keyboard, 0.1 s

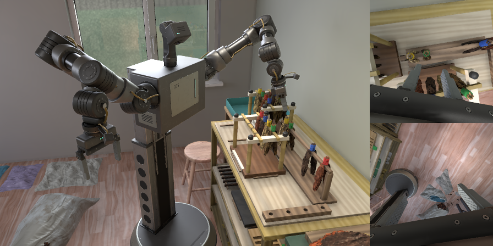R -269 527 751, 0 100 0, -61 0 -79, 110. L 484 618 1355, 32 94 -9, -26 -1 -96, 44. Camera 931, -1 46 89, 100 3 0

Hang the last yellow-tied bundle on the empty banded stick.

L> d6 f2 w8 k1 e9 l1
